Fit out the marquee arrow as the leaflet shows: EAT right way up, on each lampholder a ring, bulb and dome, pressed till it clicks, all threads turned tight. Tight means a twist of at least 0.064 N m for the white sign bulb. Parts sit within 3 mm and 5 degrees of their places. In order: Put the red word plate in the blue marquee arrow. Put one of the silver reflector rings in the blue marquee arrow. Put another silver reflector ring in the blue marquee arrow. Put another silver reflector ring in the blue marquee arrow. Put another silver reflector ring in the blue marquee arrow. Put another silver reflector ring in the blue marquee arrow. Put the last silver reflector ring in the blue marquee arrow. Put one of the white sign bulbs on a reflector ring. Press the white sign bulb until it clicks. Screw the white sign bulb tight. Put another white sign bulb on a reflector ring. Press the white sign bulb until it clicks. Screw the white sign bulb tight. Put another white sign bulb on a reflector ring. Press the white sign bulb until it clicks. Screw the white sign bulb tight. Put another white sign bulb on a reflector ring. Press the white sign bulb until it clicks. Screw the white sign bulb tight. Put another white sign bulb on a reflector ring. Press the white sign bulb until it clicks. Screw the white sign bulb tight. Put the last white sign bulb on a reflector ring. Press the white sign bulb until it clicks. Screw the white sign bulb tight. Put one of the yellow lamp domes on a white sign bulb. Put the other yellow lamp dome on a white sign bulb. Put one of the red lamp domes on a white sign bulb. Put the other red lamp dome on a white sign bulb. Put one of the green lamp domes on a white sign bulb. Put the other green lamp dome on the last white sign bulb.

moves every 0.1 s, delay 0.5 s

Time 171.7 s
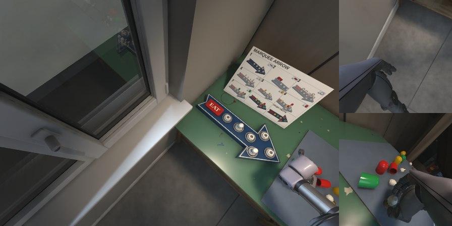C569 R660720248500600500587500451033t515522624i523571625m505571625r489540566l473538560e629617200 L461769140530561426520421442096t515512623i526395624m505394625r484394622l460398603e467642151

Rt501515495i499490497m500492497r500500497
R500498501i499490497m500492497r500500497l500500498
R499490502r500500497l500500498
R496481506500498500500r500501497l500500498
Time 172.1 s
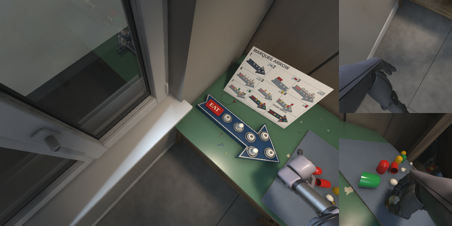C569 R660721248500600500587500451021t515529624i522565625m505565625r489540565l473538559e628619200 L461769140530561426519421442096t515512623i526395624m505394625r484394622l460398603e467642151

R488476515500493500500
R478475524500489500500r500501498l500501498
R470478532499486500500
R466481537499484501500r500501498l500501498
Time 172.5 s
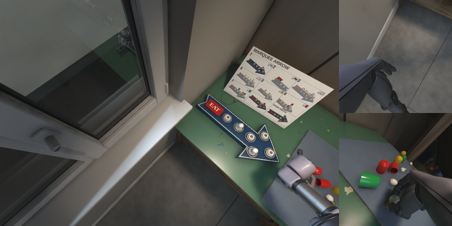C569 R660721249500600500587500451017t515532623i522564625m505564624r489540561l473538556e628619200 L461769140530561426519421442096t515512623i526395624m505394625r484394622l460398603e467642151

R463485540500483501500
R464488540500483500500
R463491541500482500500r500501499l500501499
R462492542501481500500
